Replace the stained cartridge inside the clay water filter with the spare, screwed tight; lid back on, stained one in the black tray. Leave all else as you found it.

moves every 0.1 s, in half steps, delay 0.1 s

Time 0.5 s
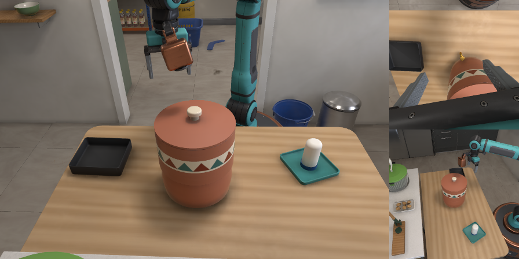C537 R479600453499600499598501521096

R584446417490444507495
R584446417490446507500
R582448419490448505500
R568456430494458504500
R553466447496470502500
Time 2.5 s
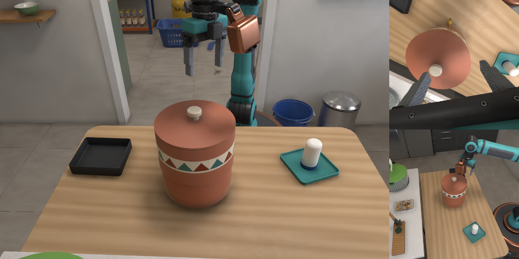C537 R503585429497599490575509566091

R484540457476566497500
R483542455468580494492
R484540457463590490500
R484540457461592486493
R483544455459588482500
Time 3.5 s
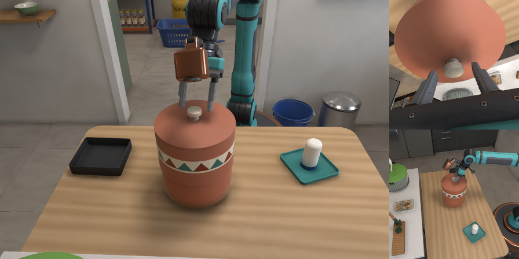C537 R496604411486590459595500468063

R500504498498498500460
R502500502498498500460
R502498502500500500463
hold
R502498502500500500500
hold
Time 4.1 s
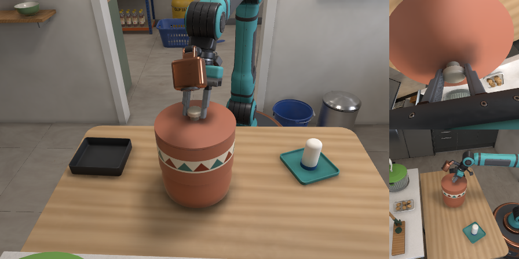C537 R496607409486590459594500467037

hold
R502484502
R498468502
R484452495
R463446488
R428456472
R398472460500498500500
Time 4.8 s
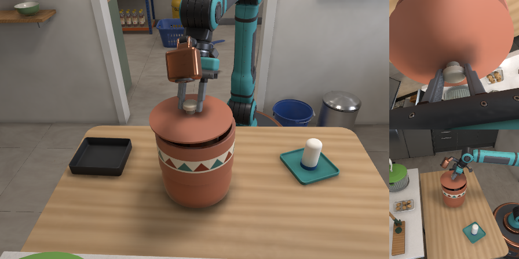C537 R492601407486590459594500467037

R379484451498496502500
R373490449498494502500
R375490449498494502500
R375492451500492500500
R375498449500492500500
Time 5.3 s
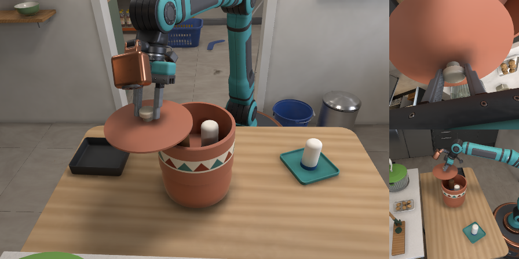C537 R465598396487590458596500471037

R377506449500492500500
R385528452498494502500
R400554460498494502500
R428588472498494502500
R455610484500492500500
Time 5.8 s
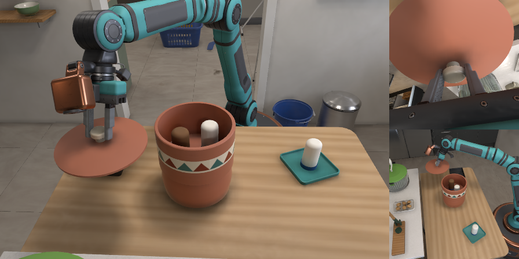C537 R439605384490590458597500477037

R484626493500492500500
R496632500500492500500
R502632504500494500500
R504632506500494500500
R504632504
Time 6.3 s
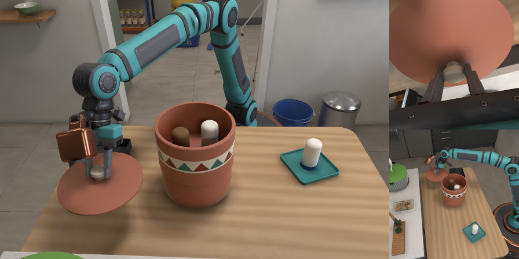C537 R435635382492590457598500482037

R504628504500496500500
R502608504
R502586504
R502560504
R502540502
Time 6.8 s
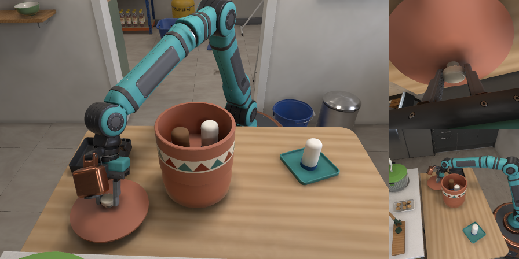C537 R435661382493590457599500484037

R502520504
hold
hold
hold
R502500502500500500526
hold
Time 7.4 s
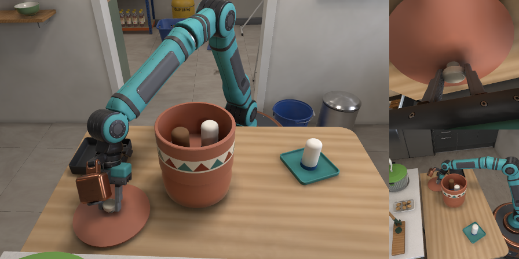C537 R435665382493590457599500484037

hold
hold
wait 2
R500466502
R500432500500502500500
R500390502498514496500
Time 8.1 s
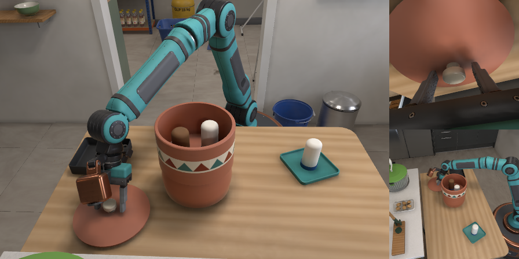C537 R435665382493590457599500484063

R502372502495530488500
R500364502493558476500
R500368502490584466500
R500378500488600459500
R500386500486606457500
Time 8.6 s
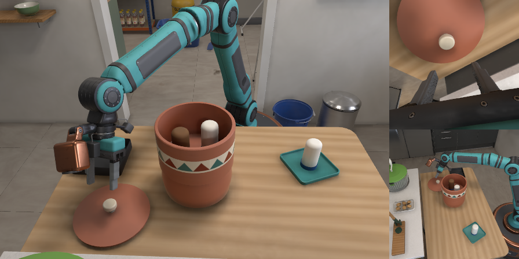C537 R435639382491589456589487456063

R500392500484606457500
R502394502484606457500
R510394507483606455500
R523396511483606455500
R545410522483606453500
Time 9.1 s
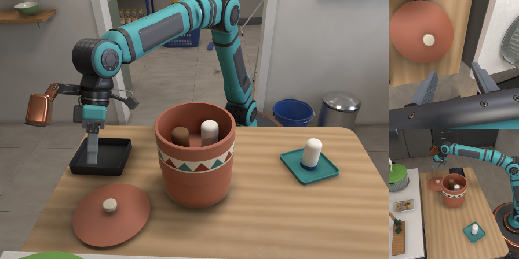C537 R435615382485589456520459411063

R568428530487606453500
R586456541495604450500
R597478545505604448500
R603496548513604449500
R605506550519604451500
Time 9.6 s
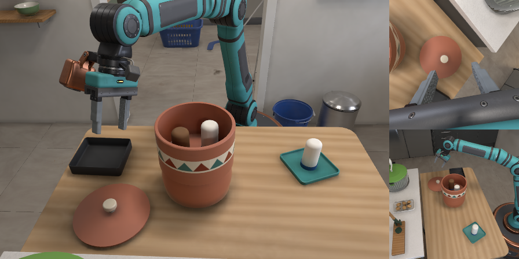C537 R449601389485591463436462433063

R607510552526606457500
R611514554528604462500
R617518556532588472500
R619524557533566478500
R597528547525538487500
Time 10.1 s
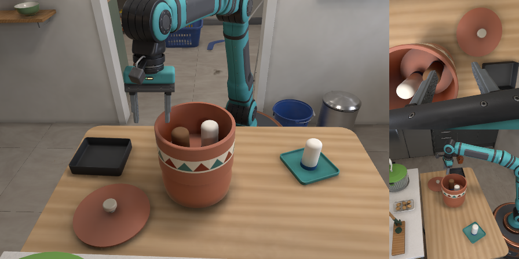C537 R473603400495599488400495500063

R566530532
R533522516
hold
hold
hold
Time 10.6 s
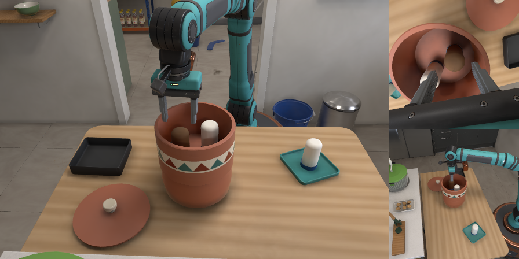C537 R486609407499600499401499516063

R502518502
R502540504502500498500
R500562504
R500568502
R500564504
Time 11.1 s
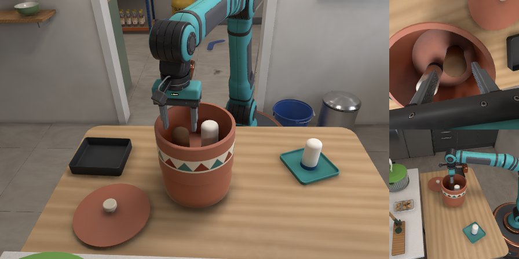C537 R486617407501600501401500516063

R500552504
R500534504
R502518502
hold
R502500502
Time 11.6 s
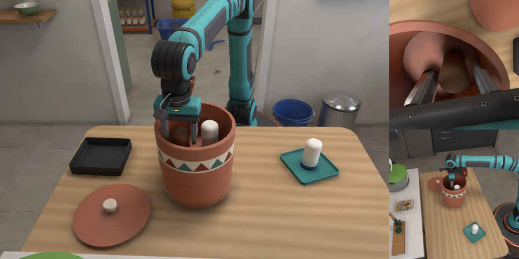C537 R486626407501600500401500516063

hold
R500498502500500500460
R502496502500500500460
R502496502500500500460
R502496502498500500490
R502496502498500500490
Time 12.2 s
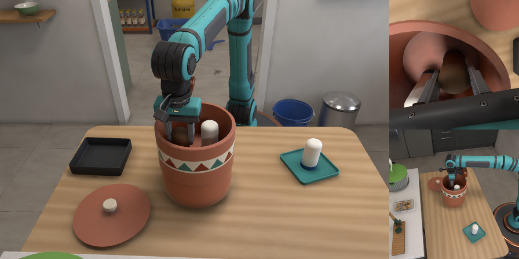C537 R486627407501600501401500516046

R502496502500500500490
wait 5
R502496502498454500500
R502496502498408500500
R502496502498372500500
R502494502498364500500
R502494502498364500500
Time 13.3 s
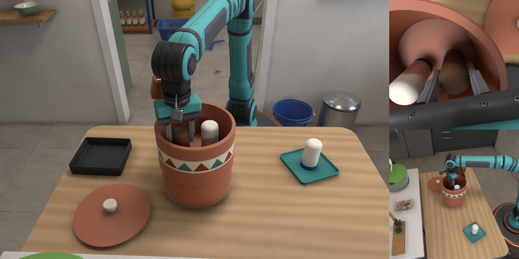C537 R486627407500600501407500463046

R502494502498364500500
R502494502498366498500
R502494502498366498500
R502494502498366498500
R502494502500366498500
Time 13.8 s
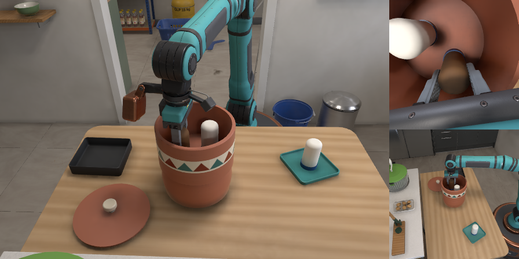C537 R486626407499600501486500401046

R502494502500366498500
R502494502500366498500
R502494504500366498500
R502492504500366498500
R502492504502364498500
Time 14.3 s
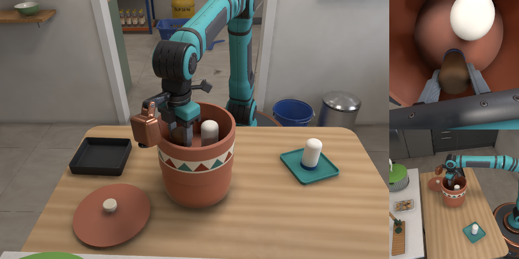C537 R486626407499600500578500438046

R502492504502364498500
R502492504502366498500
R502492504502366498500
R502492504502366500500
R502492504502366500500
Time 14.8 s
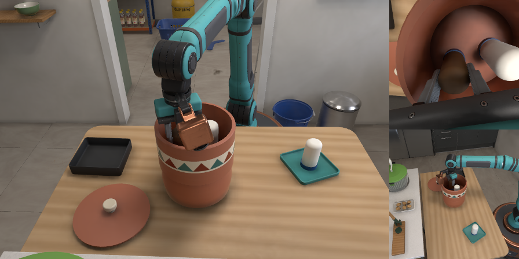C537 R486626407500600499593500536046

R502492504502366500500
R502492504502366500500
R502492504502364500500
R502490504502364500500
R502490504502366502500
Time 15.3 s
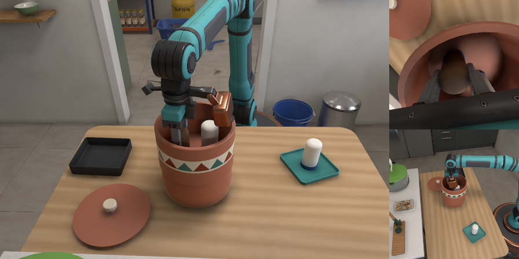C537 R486626407501600499515500599046

R502490504500366502500
R502490502500366502500
R502490502500372502500
R502490502500412502500
R502490502500456502500
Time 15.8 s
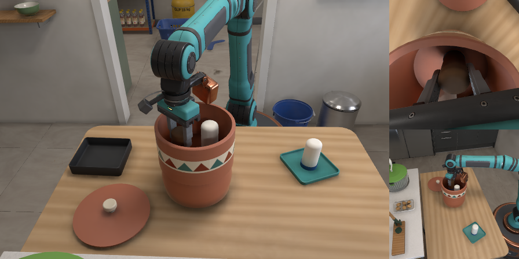C537 R486626407501600500424500565046

hold
hold
hold
R502490502500500502511
hold
hold
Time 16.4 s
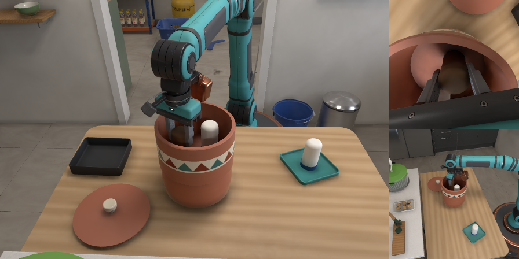C537 R486626407501600500418500557053

R500500502500500500500
R500500502500526500500
R500498502500570500500
R502498502500610500500
R502498502500628500500
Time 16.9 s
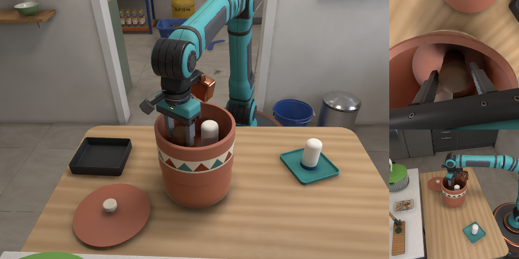C537 R486625407500600500427500569057

R502498502500634500500
R502498504500634500500
R502498502500636500500
R502498504500634500500
R502498502500634502500
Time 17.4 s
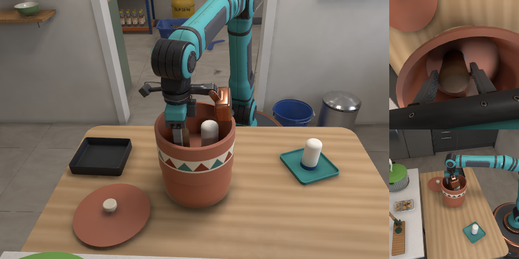C537 R486625407500600501520499598057

R502498502500634502500
R502498502498634502500
R500496502498634500500
R500496504498634500500
R502498502500634500500
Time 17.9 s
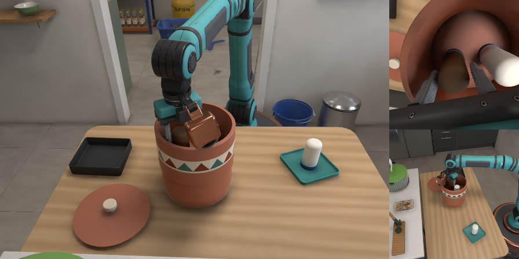C537 R486625407500600500595500532057

R502498502500634502500
R502498502500634502500
R502496504500636502500
R502498504500636500500
R502498502500634500500
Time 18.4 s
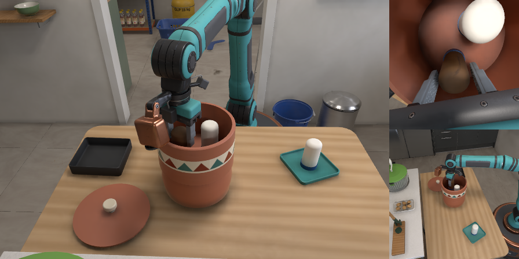C537 R486625407500600500575500434057

R502498502500634500500
R502498502500634500500
R502498502500634500500
R502498502502634500500
R502498502502634500500
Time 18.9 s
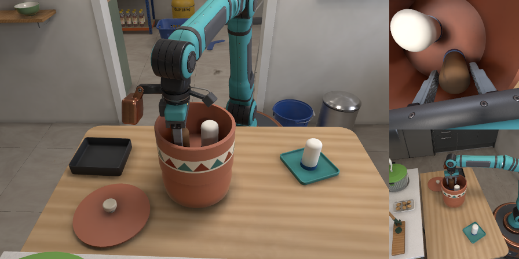C537 R486626407501600500481500402057

R502498502502634500500
R502496502500634502500
R502496502500634502500
R502498502500634500500
R500498502500610498500
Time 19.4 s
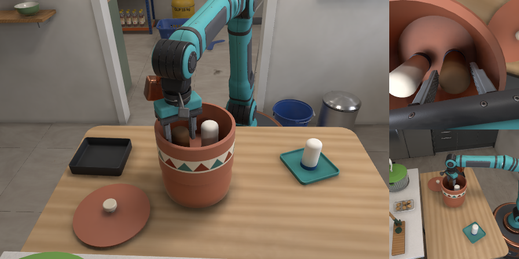C537 R486626407500600500406500467057

R500498502500566498500
hold
hold
R502498502500500500460
R502498502500500500460
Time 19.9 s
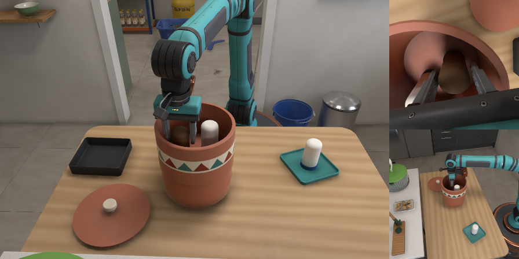C537 R486626407500600500401500516057

R502496502500500500460
R502496502500498500490
R502496502500474500490
R502496502500430500490
R502496502500390500500
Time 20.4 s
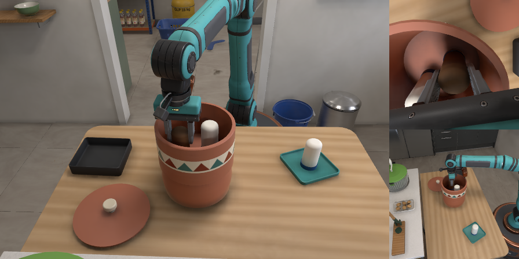C537 R486626407500600500401500513047

R502496502500370500500
R502496502500366500500
R502496502500366500500
R502496502500366500500
R502494502500366500500
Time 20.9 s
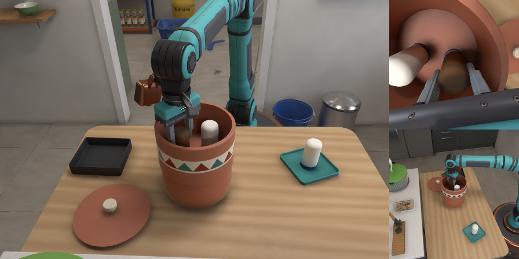C537 R486626407500600500431500428047

R502494502500366500500
R502494502500366500500
R502494502500366500500
R502494502500366500500
R502494502500366500500
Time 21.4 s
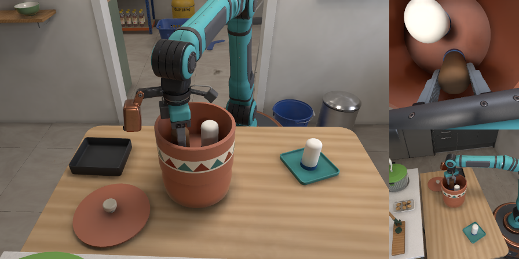C537 R486626407500600501527501404047

R502494504500366498500
R502494504500364498500
R502494504500364498500
R502494504500366498500
R502492502500366498500
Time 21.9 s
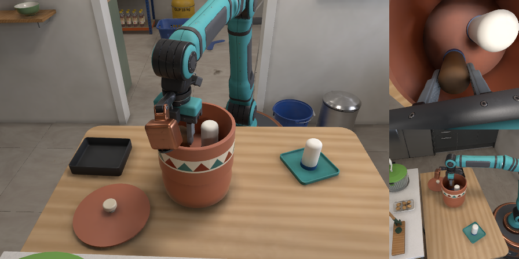C537 R486625407500600500597500476047

R502492502500366498500
R502492502500366498500
R502492504500366498500
R502492504500366498500
R502492504502366498500
